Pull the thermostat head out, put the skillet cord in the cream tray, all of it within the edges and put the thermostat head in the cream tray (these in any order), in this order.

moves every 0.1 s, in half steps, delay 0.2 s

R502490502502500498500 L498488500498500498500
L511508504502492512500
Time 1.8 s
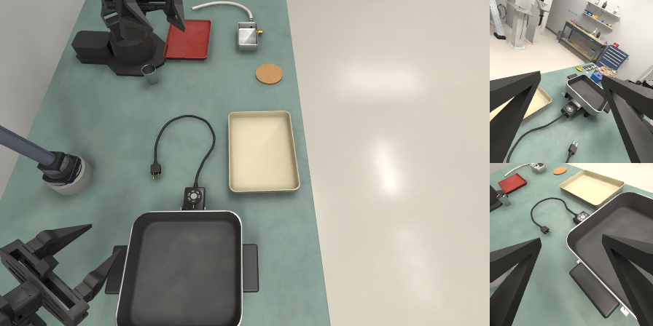C563 R441619273545552572577517439066 L465583367559510420428464441066

L530538509507482531500
L546564506507470556500
L554578497501464577500
L542584475492464586500
L529582455484468588500
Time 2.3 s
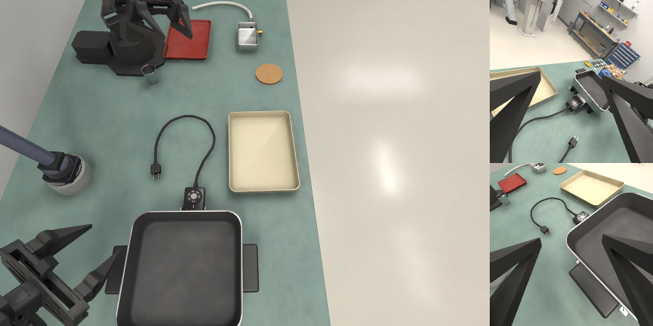C563 R441619273546552572577517439066 L469590369564524427442454434066

L519578444480468587500
L514576437478468587500
L506572430476468585500
L501568425473468582500
L501562421471466580500
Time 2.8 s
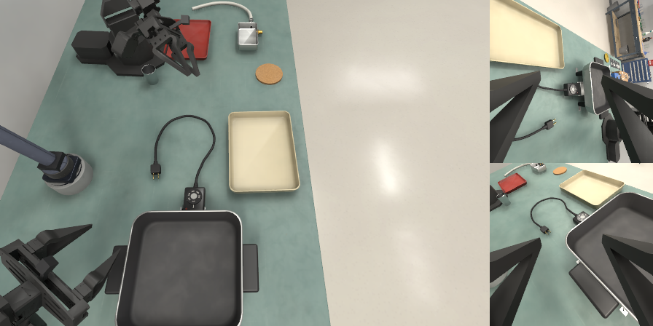C563 R441619273546552572577517439066 L474608361556554437494427432066

L500556417471466578500
L499552413471464578500
L497552411473464578500
L493552410473462578500
L489552409473462580500
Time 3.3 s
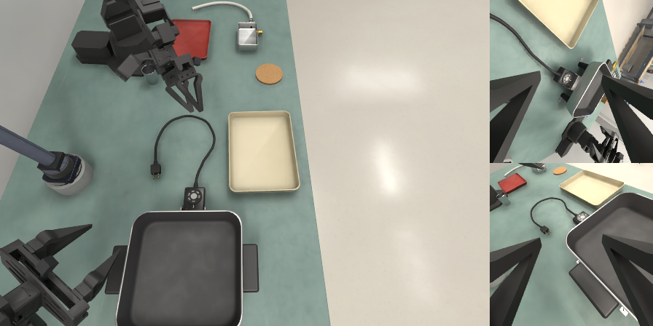C563 R441619273546552572577517439066 L474621346536568436549428451066

L488552407475462579500
L492552406475462579500
L494550408476462575500
L495548412478464573500
L495538420479466566500
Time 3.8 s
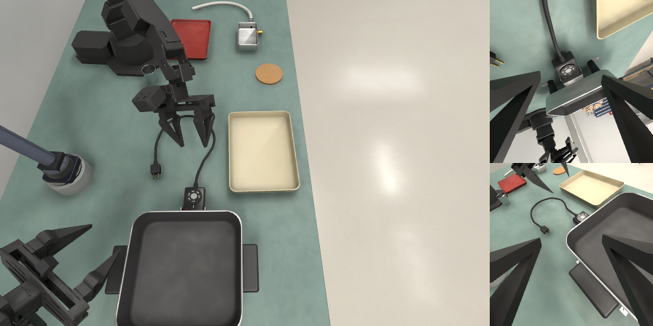C563 R441619273546552572577517439066 L472634330516571432589460479066

L494528430481472556500
L495514448486480539500
L498502466490488522500
L499492480
hold
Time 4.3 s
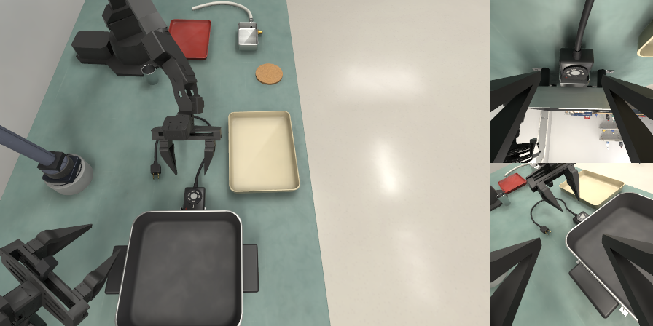C563 R441619273546552572577517439066 L471643318503568426600497500066

L500484490496500501500
L505492483496500499500
L509506470491500497500
L513520457489500496500
L515530447487500494500
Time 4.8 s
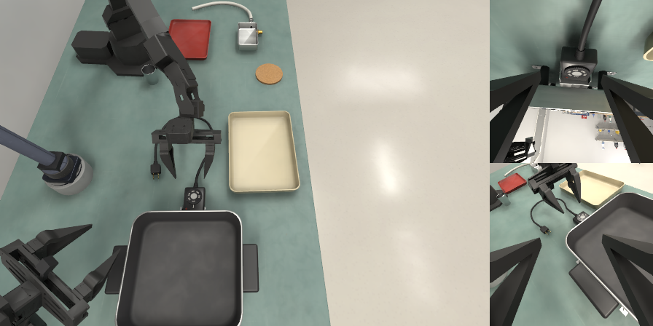C563 R441619273546553572577517439066 L471644317502567426600500502066

L515530445489498494500
L512526449491498495500
L509518456
L505510461
L505502469
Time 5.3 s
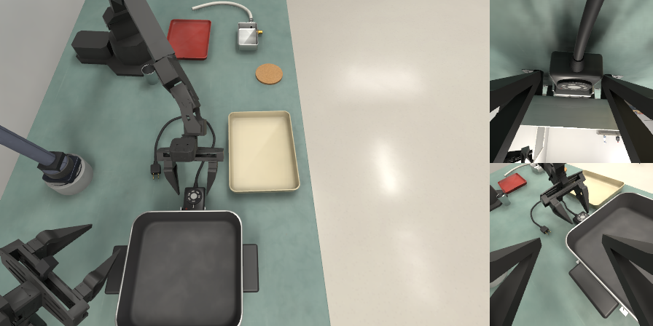C563 R441619273546553572577517439066 L473652309503563423600497502066

hold
hold
L504484489496500499460
L504482489496500499460
L503482491496500499460
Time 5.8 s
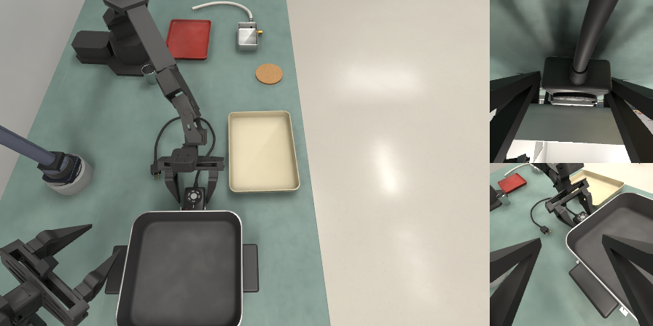C563 R441619273546553572577517439066 L473655305503563422600497502066

L503482491496500499460
L496484490496500499460
L496484490496500499490
L496484490496500499490
L496484490496500499490
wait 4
L508480499498498498500
L518478509
L528478520500496498500
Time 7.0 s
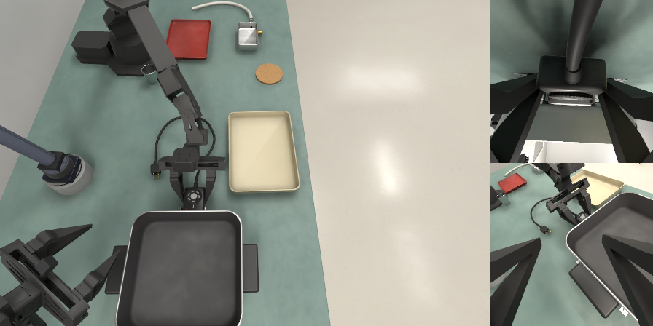C563 R441619273546553572577517439066 L474655305504563422600497502049

L538478530499494496500
L539478538
L540480546
L539480548
L537480551
L537480551
L537478551
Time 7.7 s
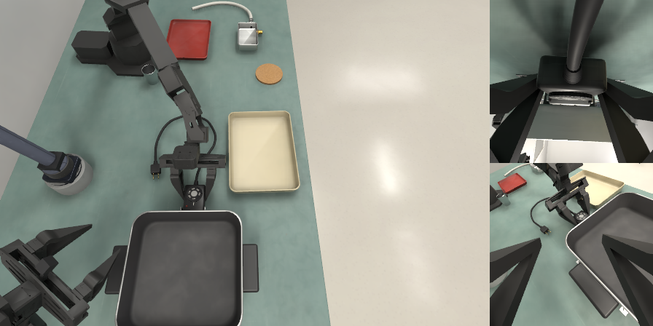C563 R441619273546553572577517439066 L474655307503563422600497502049

L537478551
L535480549
L533480549
L531478550
L522474547497494496500
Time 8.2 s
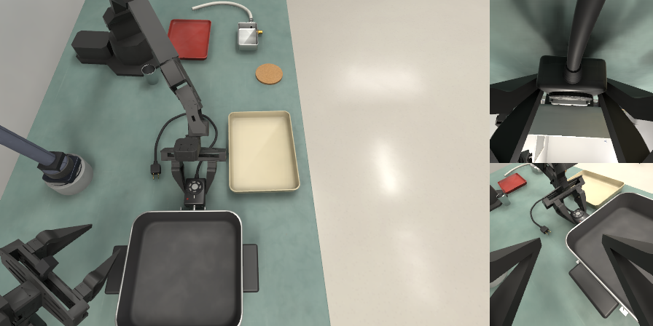C563 R441619273546553572577517439066 L474655312503563422600497502049

L513470540495496497500
L504464536493498497500
L498458535
L494444537
L493430542
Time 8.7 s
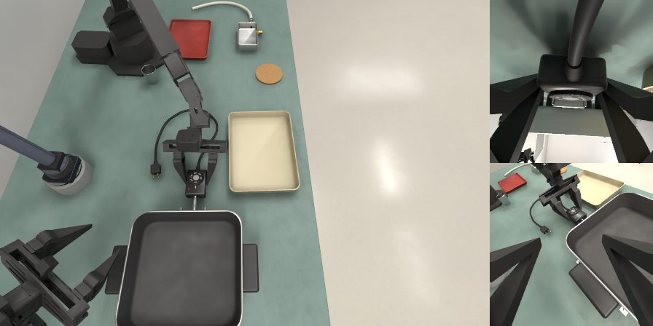C563 R441619273546553572577517439066 L474656319503564423600497502050

L502418546491500495500
L510406547
L515392542
L518380535
L517380530
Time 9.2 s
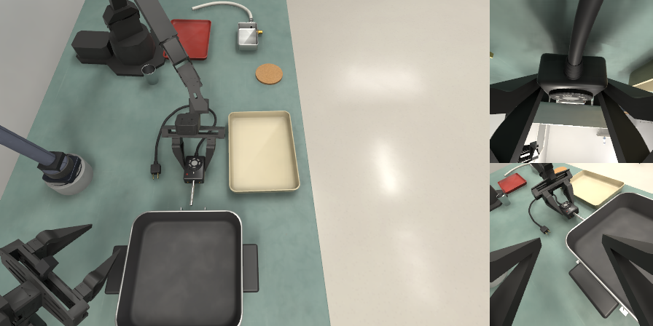C563 R441619273546553572577517439066 L473652328503564423600498502049

L514390524493502493500
L513410514
hold
hold
hold
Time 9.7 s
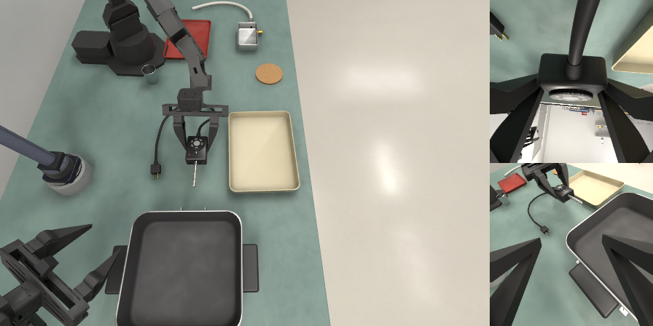C563 R441619273546553572577517439066 L475640334502565424600499502049

L535454500493508493500
L565458503493518493500
L601472507495530493500
L622500512499538494500
L634508514501542496500
